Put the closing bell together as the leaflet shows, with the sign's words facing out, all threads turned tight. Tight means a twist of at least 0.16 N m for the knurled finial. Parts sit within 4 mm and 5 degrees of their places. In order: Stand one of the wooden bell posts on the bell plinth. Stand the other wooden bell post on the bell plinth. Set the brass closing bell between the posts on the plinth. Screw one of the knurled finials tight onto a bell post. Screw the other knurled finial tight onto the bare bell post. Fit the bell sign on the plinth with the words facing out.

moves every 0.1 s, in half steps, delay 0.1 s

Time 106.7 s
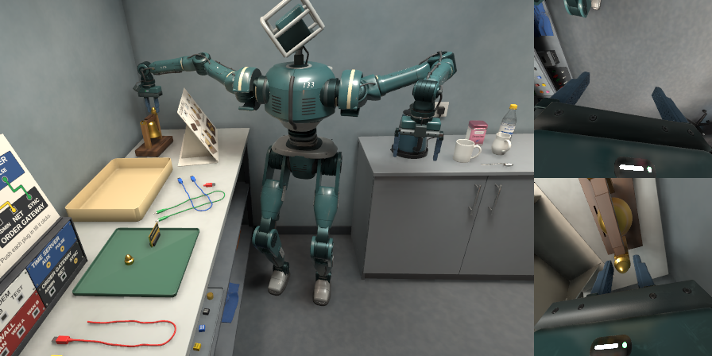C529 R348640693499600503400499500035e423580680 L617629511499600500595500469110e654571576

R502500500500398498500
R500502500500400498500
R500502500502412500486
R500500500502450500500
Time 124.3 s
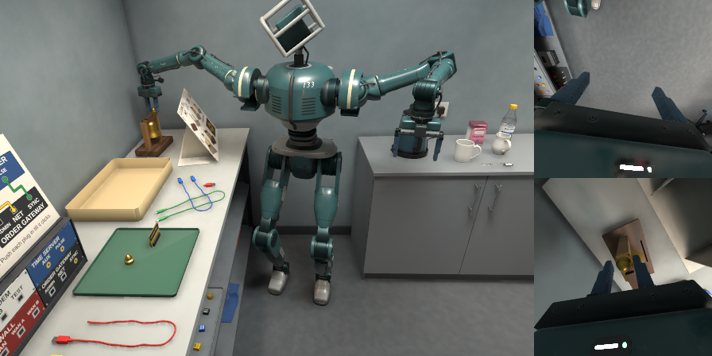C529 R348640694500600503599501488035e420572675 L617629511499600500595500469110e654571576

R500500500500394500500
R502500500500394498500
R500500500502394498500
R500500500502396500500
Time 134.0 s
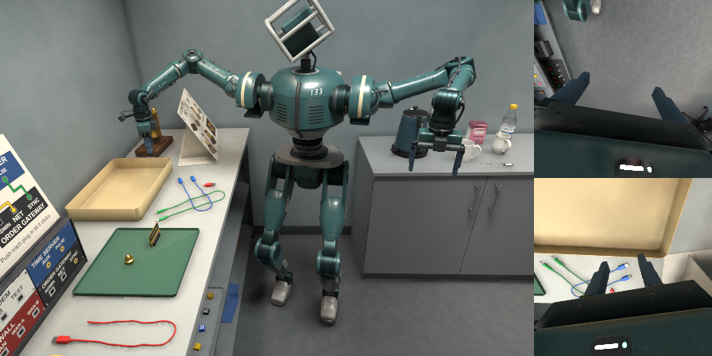C529 R373647587499600502477498597050e419570642 L621629486499600500595501469110e659571551

B528509500
B528509500
B516506500
B511503500
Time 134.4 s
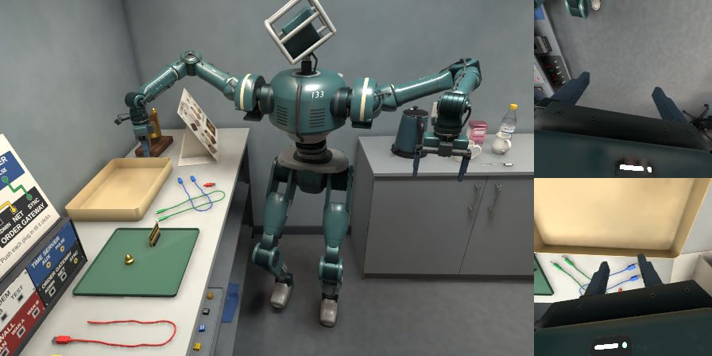C529 R373647575500600502477498597050e419570631 L621629474499600500595501469110e659571540

B518504500
B528506500
B528507500
B517504500
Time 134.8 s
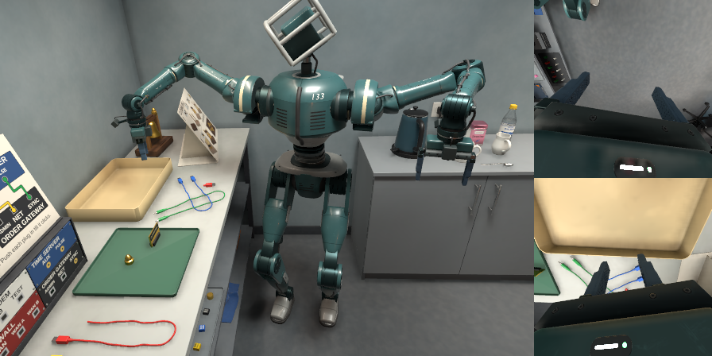C529 R372647567500600502477498597050e418570621 L620629466499600500595500469110e658571530

B511502500
B518502500
B528503500
B530503500
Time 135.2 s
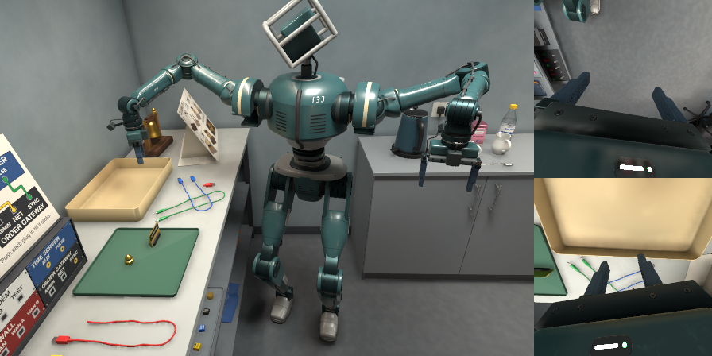C529 R371647560499600501477499597050e416570613 L619628459499600499595500469110e656571522

B520502500
B512501500
B516499500
B527498501
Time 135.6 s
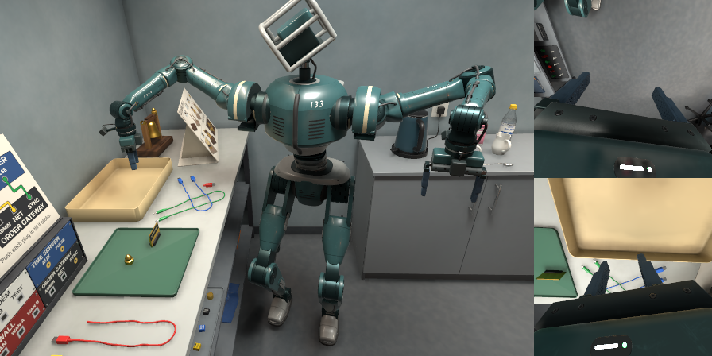C529 R369647551499600501477499597050e414570605 L617628450499600500595500469110e654571514

B531499501
B523499500
hold
hold
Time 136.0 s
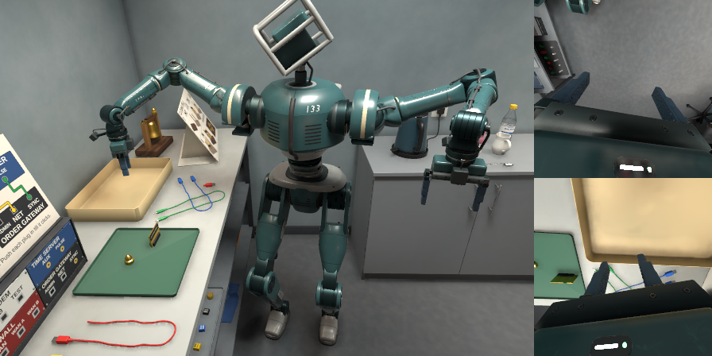C529 R365647540500600502477498597050e411570596 L613629439500600500595501469110e650571505

hold
hold
hold
hold
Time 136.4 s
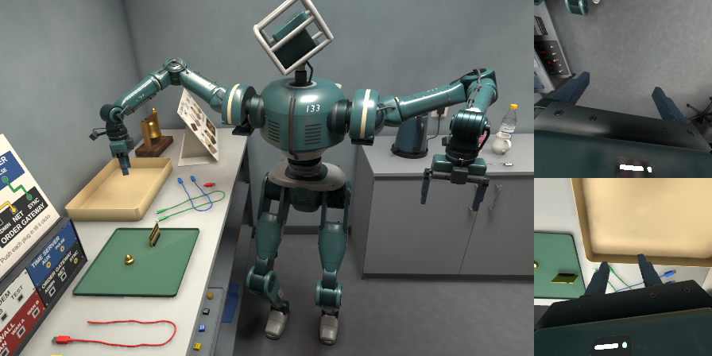C529 R365647541499600502477498597050e411570597 L613629440499600500595500469110e651571506

hold
hold
R504506482500494500500
R510512462500488500500
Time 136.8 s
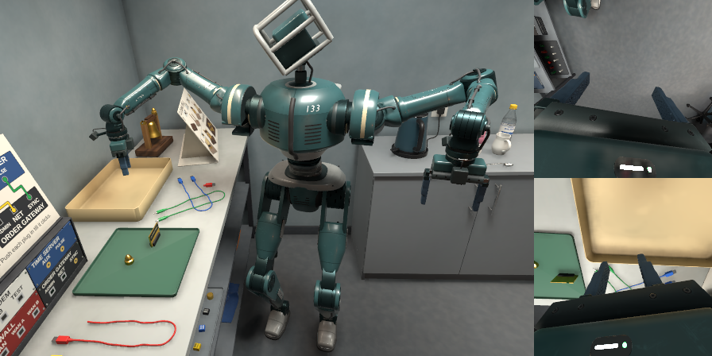C529 R365647541499600501477498597050e410570596 L613629440499600500595500469110e651571506

R514516446500476500500
R518516438500462500500
R520518432500452500500
R520518428500446500500
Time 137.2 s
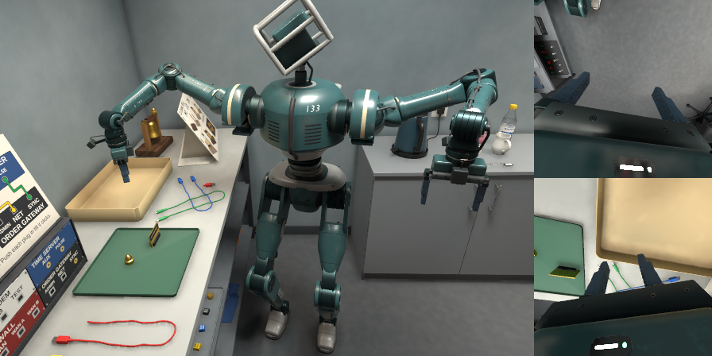C529 R368650529499600501455498590050e404576590 L613629440499600500595500469110e651571506

R518518426500442500500
R518518428500442498500
R518516430500442498500
R518516434498442500500
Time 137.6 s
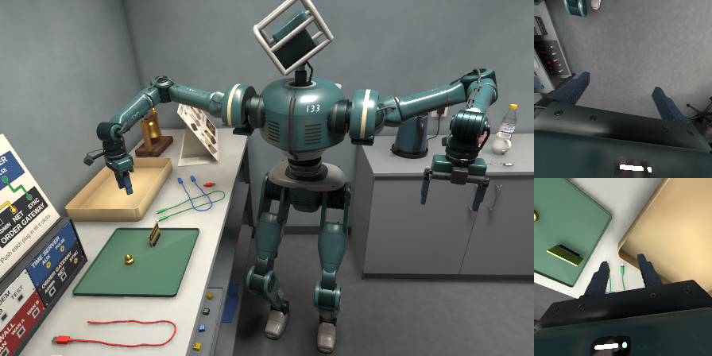C529 R373655512500600502421499562050e397588580 L613629440499600500595500469110e651571506

R518516434498442500500
R518514436500444500500
R518516436500442500500
R516516436498442500500
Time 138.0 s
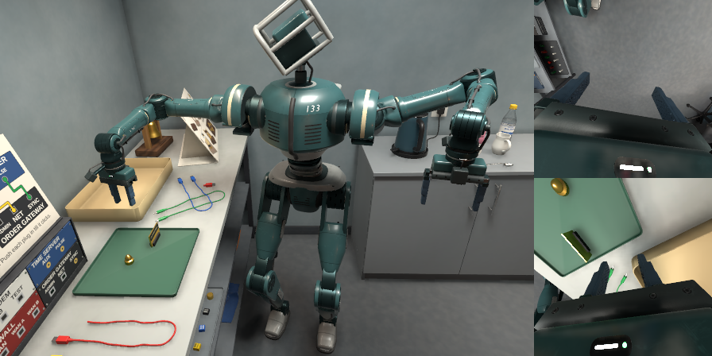C529 R376658498500600501402500522050e394602569 L613629440499600500595500469110e651571506

R516518436498442500500
R516518438500442500500e500542440
R516518438500442500500e502532440
R518518436498440500500
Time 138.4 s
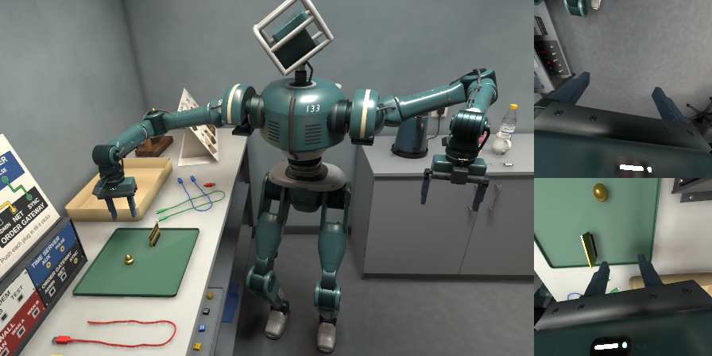C529 R380662484500600501403501478050e393611555 L613629440500600500595500469110e651571506

R518522438498440500500
R516522440498442502500
R514526442498444502500
R514528444500446500500
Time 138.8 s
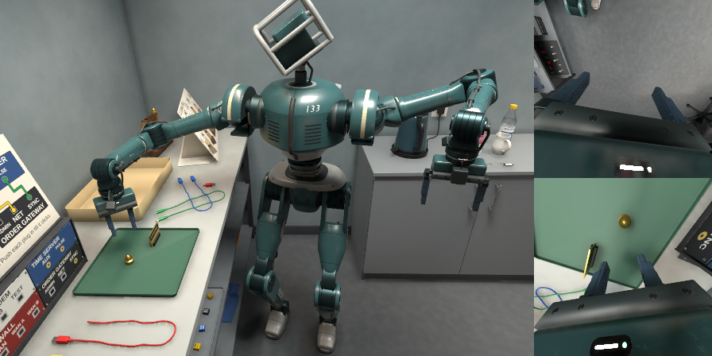C529 R383666470500600500422500437050e395617543 L613629440500600500595500469110e651571506

R514530452500456500500
R510530462498468500500
R506528476498482500500
R504524486
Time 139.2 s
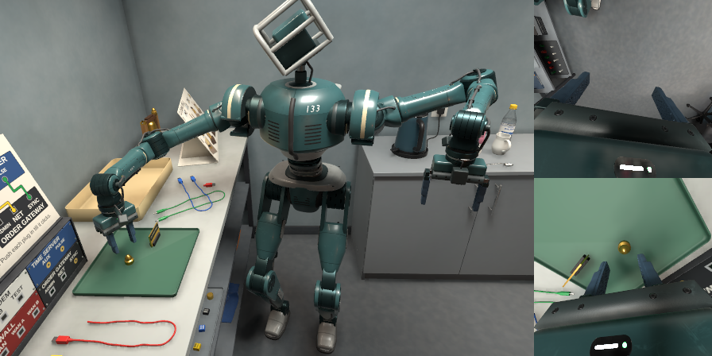C529 R386673460500600500444500417050e398620534 L613629440499600500595500469110e651571506

R502514494
hold
hold
hold
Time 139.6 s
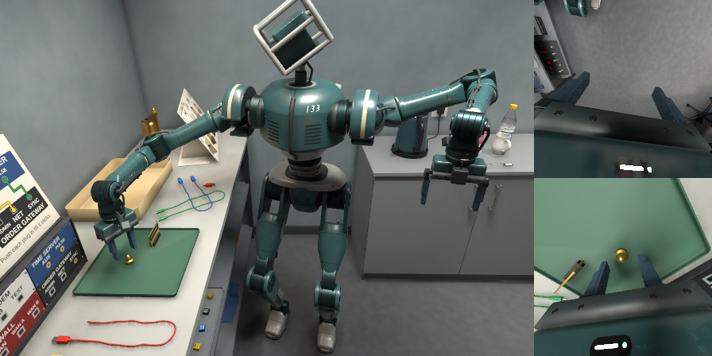C529 R386676459500600500445500417050e399621533 L613629440499600500595500469110e651571506

hold
R500504500
R500508502
R502510502
R502510502
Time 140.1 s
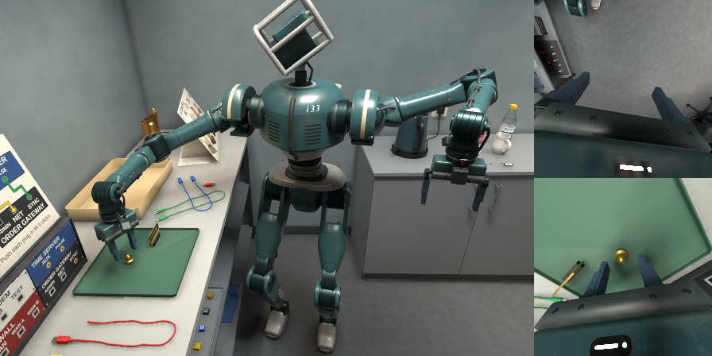C529 R386677460500600500445500417050e399622534 L613629440499600500595500469110e651571506

R502510502
R500510502
R500512502
R500512500
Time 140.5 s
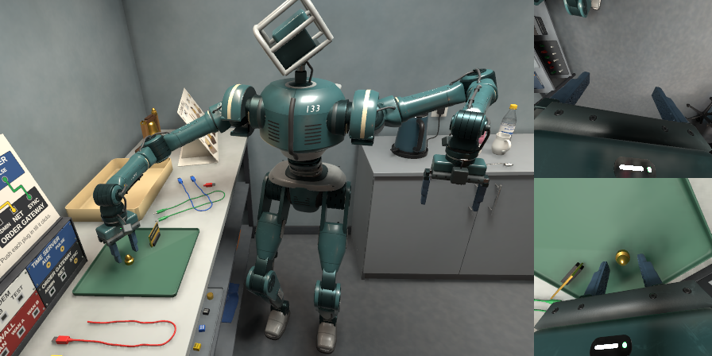C529 R386679460500600500445500417050e399622534 L613629440499600500595500469110e651571506

R500510500
R500510500
R500512500500502502500
R500510500
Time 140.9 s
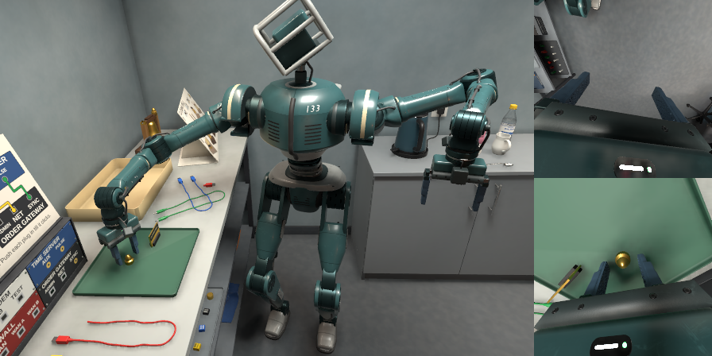C529 R386682460500600500444500417050e399623534 L613629440499600500595500469110e651571506

R500510498500500500500
R500510498
R500508500
hold
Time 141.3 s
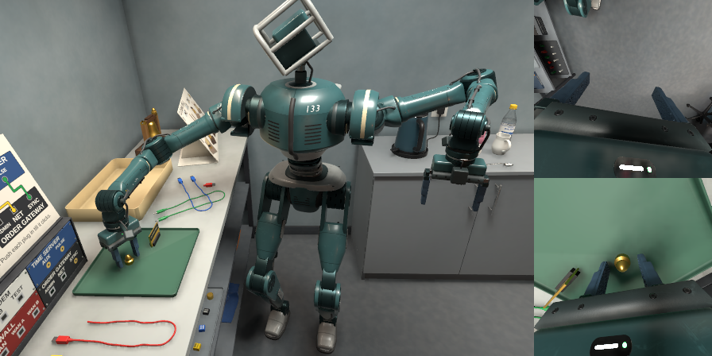C529 R386684460500600500444500417050e399624534 L613629440499600500595500469110e651571506

hold
R500500500500500500460
R500500500500500500460
R502500500500500500460
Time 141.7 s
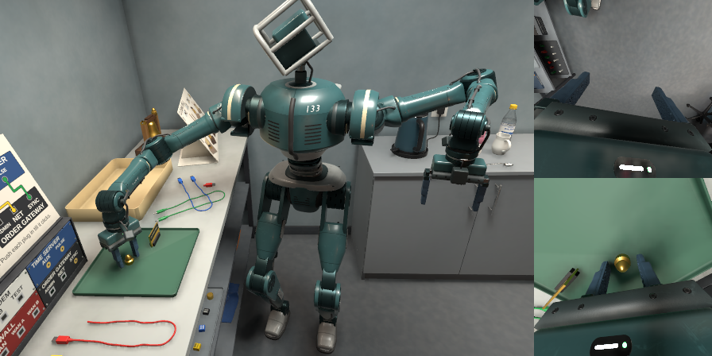C529 R386684460500600500444500417038e399624534 L613629440499600500595500469110e651571506

R502500500500500500462
hold
hold
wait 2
R498482502
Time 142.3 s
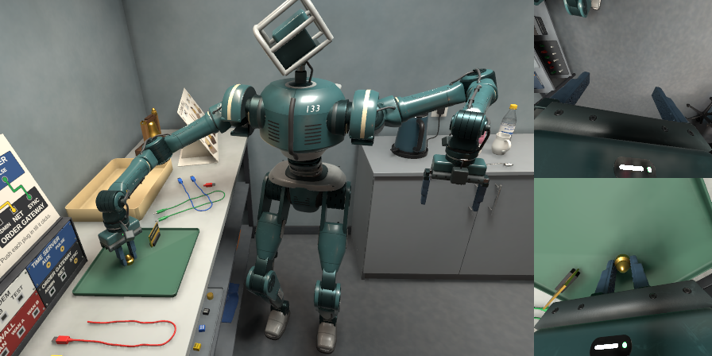C529 R387684460500600500444500417026e399624534 L613629440499600500595500469110e651571506

R496462508
R490448530
R482444558500502500500
R476448584
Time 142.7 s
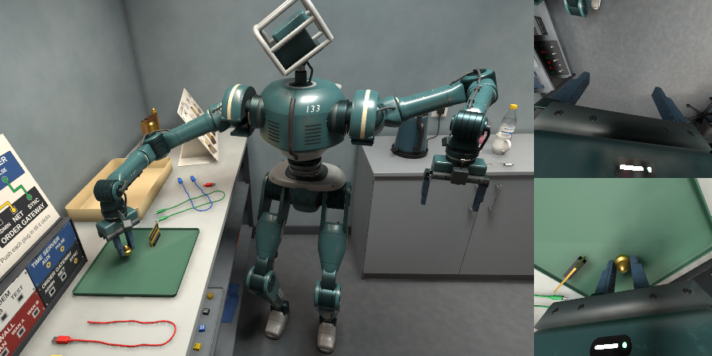C529 R384674467499600500444499417026e396619541 L613629440499600500595500469110e651571506

R470452600502502498500
R468460608502502498500
R466464610502502500500
R466466610500504500500
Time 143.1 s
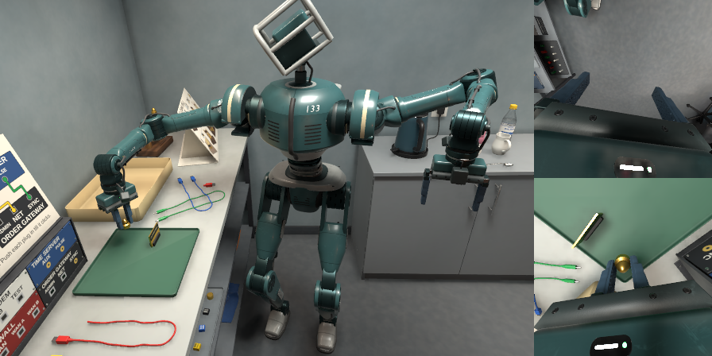C529 R378665489499600501443500418026e393607563 L613629440499600500595500469110e651571506

R464466610
R466468610
R466470610502502500500
R468470606
